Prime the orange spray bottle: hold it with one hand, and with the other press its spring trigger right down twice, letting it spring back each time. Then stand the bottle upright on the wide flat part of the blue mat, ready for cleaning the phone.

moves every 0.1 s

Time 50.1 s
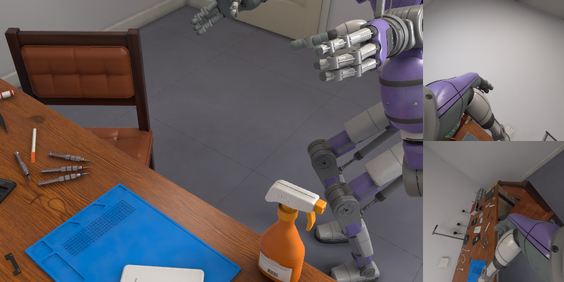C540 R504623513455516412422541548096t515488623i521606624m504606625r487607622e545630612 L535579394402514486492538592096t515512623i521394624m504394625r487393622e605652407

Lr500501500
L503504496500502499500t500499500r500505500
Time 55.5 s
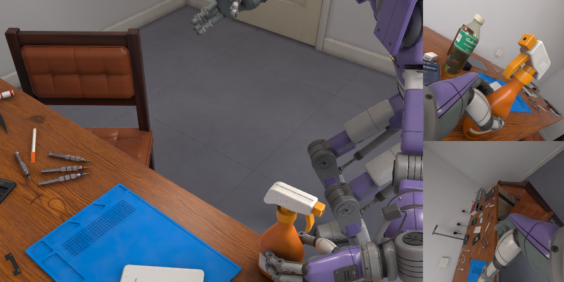C540 R504623513455516412422541548096t515488623i521606624m504606625r487607622e545630612 L531668377435534568572500569045t516485624i521425625m504426625r487427622e610672426

Lr501506499
Lt501468492
hold
R500500499 L500499500
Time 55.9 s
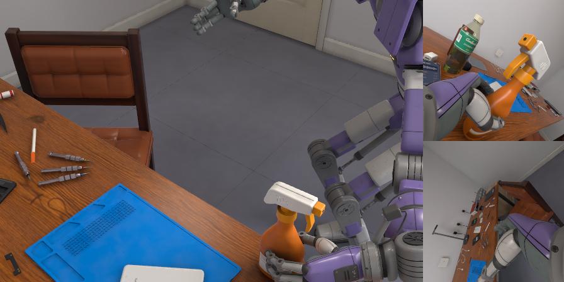C540 R504623513455516412422541548096t515488623i521606624m504606625r487607622e545630612 L531668377435534568572500569045t516486624i520426625m504427625r488428622e610672426

R497497492502499502500 L500491500
R494494483505497504500 L499481501
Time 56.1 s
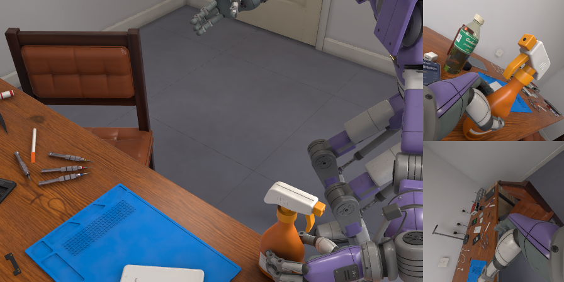C540 R504622512455516412421540548096t515488623i521606624m504606625r487607622e544630611 L531667377435535568572500569045t515486624i520426625m503427625r488428622e610672426

R491492473507496506500 L493470506500498501500
R490490467508495508500 L485466514500497500500
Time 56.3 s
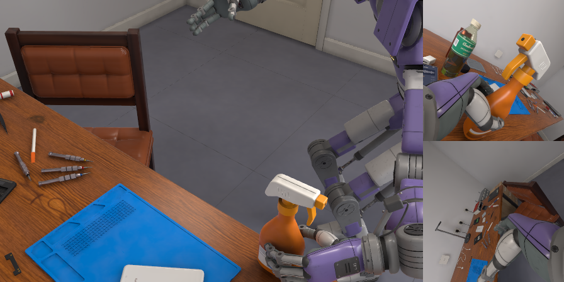C540 R502621507457519412419534547096t515488623i521606624m504606625r487607622e541629606 L530661378434534567571500570045t515486624i520426625m503427625r488428622e610671425

R488488461510494510500 L474470524500495500500
R487487459511494510500 L466479531500494500500
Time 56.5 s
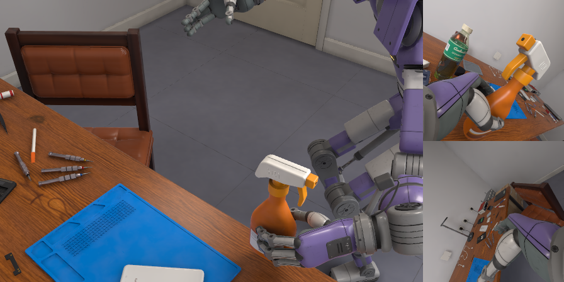C540 R499619499459522411415525546096t515488623i521606624m504606625r487607622e536627599 L525655382432535565569500572045t515486624i520426625m503427625r488428622e608672426

R486486456511493510500 L461484536500493501500e481512522
R486486456511493510500 L461485536500492501500e478510523
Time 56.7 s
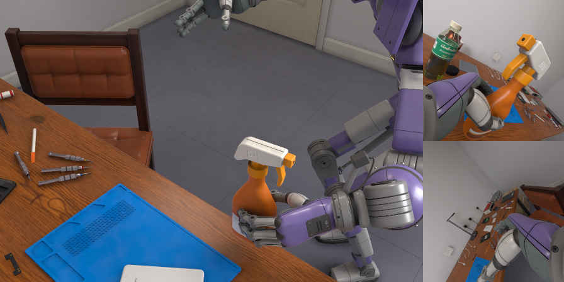C540 R497616492461526412412517544096t515488623i521606624m504606625r487607622e532624591 L519653388430535562566500575045t515486624i520426625m503427625r488428622e605674431

R486486455511493511500 L460485537500492501500e477508522
R487486455511493511500 L460485537500493500500e476506521
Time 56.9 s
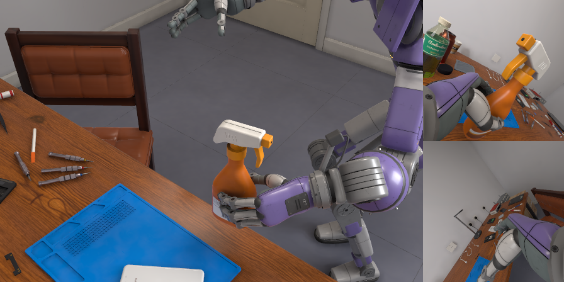C540 R493613480464531412408505539096t515488623i521606624m504606625r487607622e530619583 L509649397425534557560500580045t515486624i520426625m503427625r488428622e600676436

R487486455512493511500 L461485537500493500500
R486486455512493511500 L461485536500492500500
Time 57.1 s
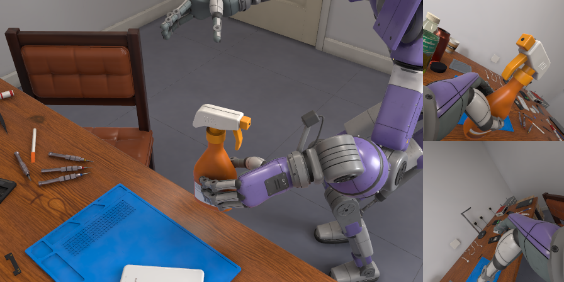C540 R490610470466536413406494534096t515488623i521606624m504606625r487607622e528615575 L500646405422535553556500583045t515486624i520426625m503426625r488428622e595677440

R486485455511493511500 L460486536500492500500
R487487458510494510500 L461486535500493500500t501468492i500516497r500506498e472497520
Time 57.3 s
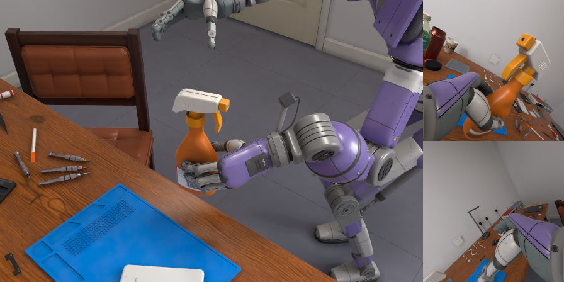C540 R487608461467541415405484529096t515488623i521606624m504606625r487607622e527611567 L492643412419535548551500586045t515486624i520426625m503427625r488428622e588677445

R488487460510494510500 L464486534500493501500e477495513
R489488464509494509500 L469487530500494501500e483494505
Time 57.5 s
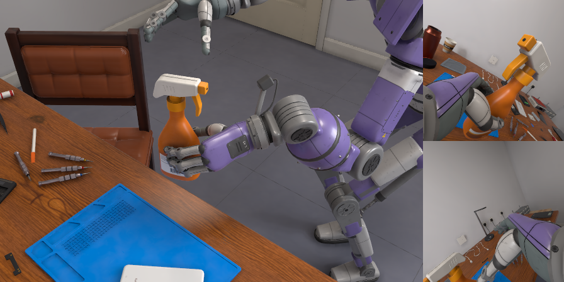C540 R485606454468544416406478524096t515488623i521606624m504606625r487607622e528607560 L485641418418535545548500588045t515486624i520426625m503427625r487428622e583676448

R491490470508495507500 L475490525500495500500e485494504
R493493478505497505500 L482493516500497500500e489495501
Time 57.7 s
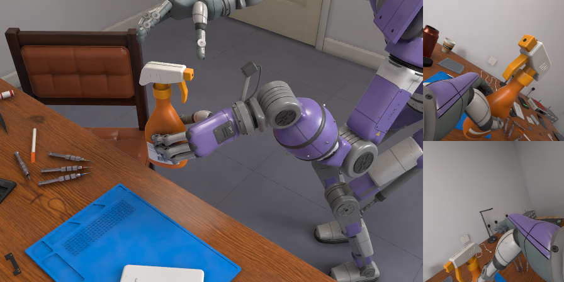C540 R482603445469549419406469517096t515488623i521606624m504606625r487607622e529603553 L478638425415535540543500590045t514486624i520426625m503426625r487428621e580675449

R496496488502499503500 L491496509e494497500
L498498502500499500500e499499499
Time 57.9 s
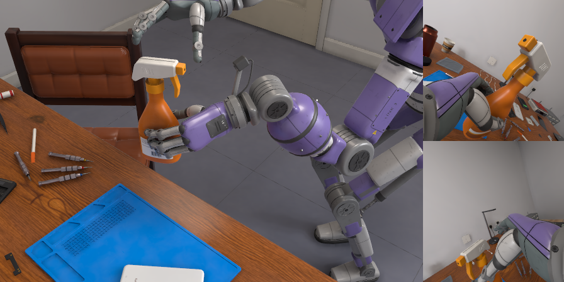C540 R481602442468550419407467516096t515488623i521606624m504606625r487607622e529602550 L475638427415534539542500591045t514486624i520426625m503426625r487428621e579674449

hold
R501500501500500500500
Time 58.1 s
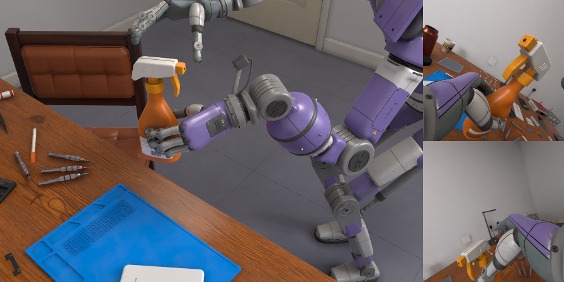C540 R481602442468550419407466516096t515488623i521606624m504606625r487607622e529602550 L475638427415534539541500591045t514486624i520426625m503426625r487428621e579674449

L500499500
hold
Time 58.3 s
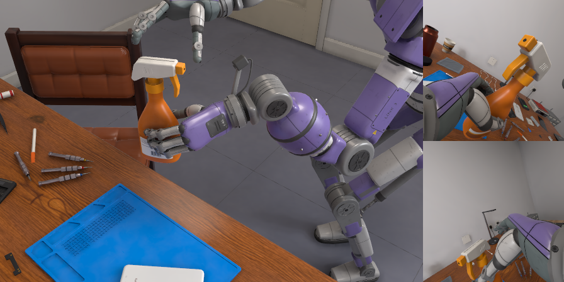C540 R481602442468550419407466516096t515488623i521606624m504606625r487607622e529602550 L475638427415534539542500591045t514486624i520426625m503426625r487428621e579674449

R499502497e501495497
R498505490501500500500e503491490
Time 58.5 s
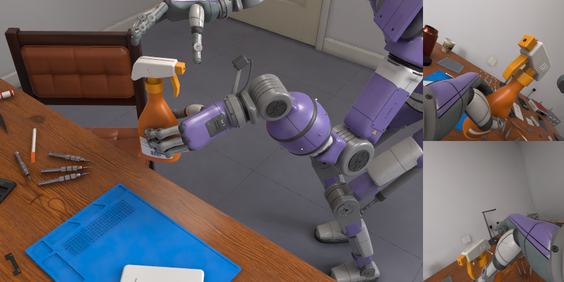C540 R481603441468550419407466515096t515488623i521606624m504606625r487607622e529601550 L475638427415534539542500591045t514486624i520426625m503426625r487428621e579674449

R497509484e505490484
R496512480501501500500e508489479
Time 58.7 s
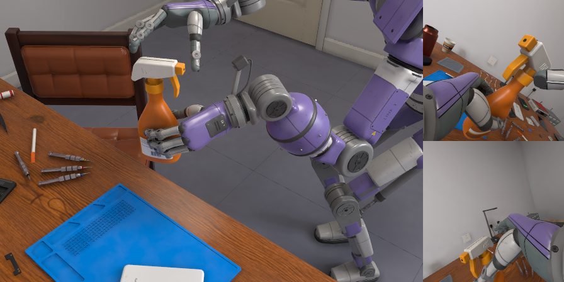C540 R480605437468551420407466515096t515488623i521606624m504606625r487607622e530599547 L475638427415534539542500591045t514486624i520426625m503426625r487428621e578675449

R495511480e508493477 Le501498500
R495511481
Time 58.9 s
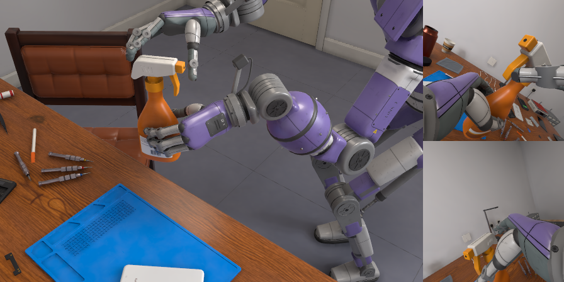C540 R479608433468551420407466516096t515488623i521606624m504606625r487607622e532597542 L475638427415534539542500591045t514486624i520426625m503426625r487428621e579674449

R494512484 Lt503468492m501512496r500505499
R495508486500500500500
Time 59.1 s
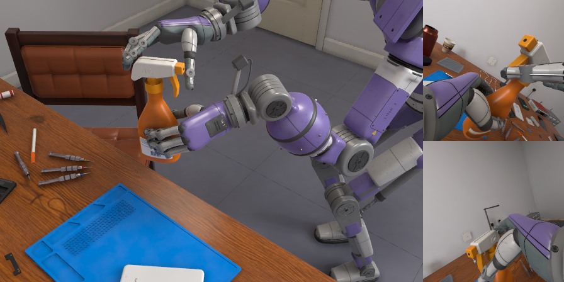C540 R477610430468551420407466516096t515488623i521606624m504606625r487607622e533599538 L475638427415534539542500591045t514486624i520426625m503426625r487427621e579674449

R497506491
R499503496
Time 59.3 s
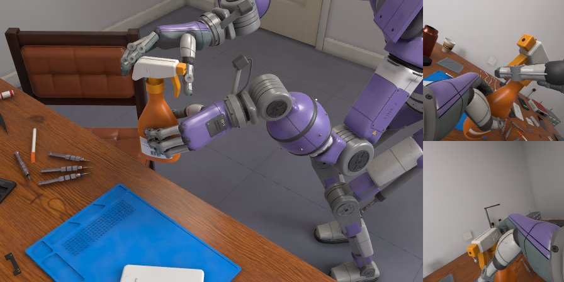C540 R477611428468551420407466516096t515488623i521606624m504606625r487607622e535600535 L475638427415534539542500591045t514486624i520426625m503426625r487427622e579674449

hold
hold
Rt500505501m500494500r500495500
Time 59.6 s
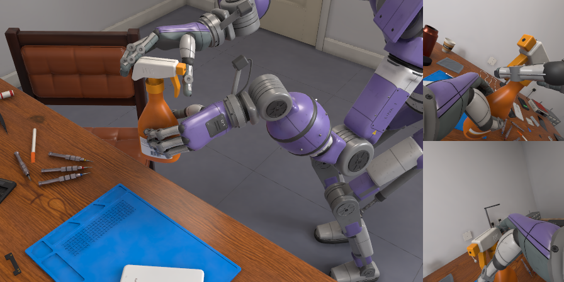C540 R477611428468551420407466516096t515488623i521606624m504606625r487607622e535600535 L475638427415534539542500591045t514486624i520426625m503426625r487427622e579674449

R500499500t500511501m500489500r500489500
Rt500511501m500488500r500488500
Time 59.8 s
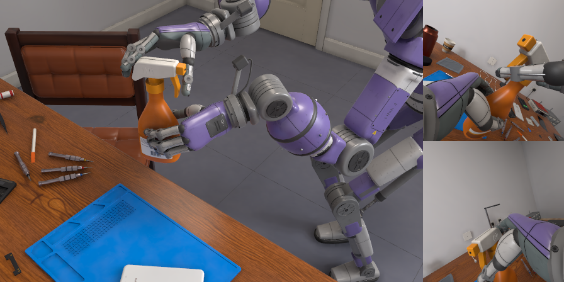C540 R477611428468551420407466516095t515493624i521606624m504601625r488601622e535600535 L475638427415534539542500591045t514486624i520426625m503426625r487427622e579674449

Rt500513500m500488500r500488500
Rt500499500m500493500r500488500
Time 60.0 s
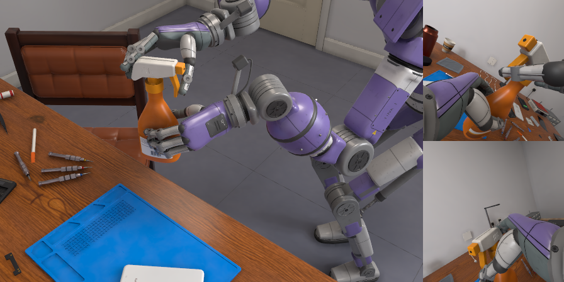C540 R477611428468551420407466516089t515497624i521606624m504596625r488593622e535600535 L475638427415534539542500591045t514486624i520426625m503427625r487427622e579674449

Rt500513501i500492502m500497500r500502500
Rt500526501i500485504m500494500
